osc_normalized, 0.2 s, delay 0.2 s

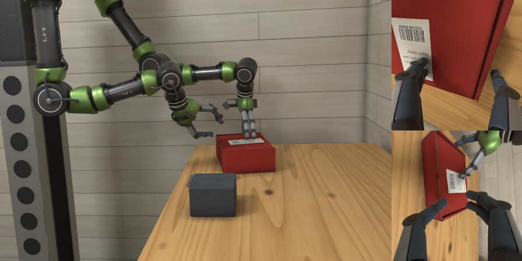R 518 -54 928, 68 53 -51, 54 12 84, 35, tips 0 -27 146, 12 26 147, -12 26 147. L 624 116 859, 5 -29 -96, -17 94 -29, 121, tips 0 75 145, 12 -62 151, -12 -64 150. Base. Camera 646 -1417 1187, -13 97 -19, 99 13 -4

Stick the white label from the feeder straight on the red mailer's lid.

[0.004, -0.126, 0.061, 0.000, 0.000, 0.000, 0.37, 0.000, 0.000, 0.000, 0.000, 0.000, 0.000, 0.000, 0.000, 0.000, -0.126, -0.023, -0.025, 0.000, 0.000, 0.000, -1.00, 0.000, 0.000, 0.000, 0.000, -0.054, -0.019, 0.000, -0.044, -0.019, 0.000, 0.000, 0.000]
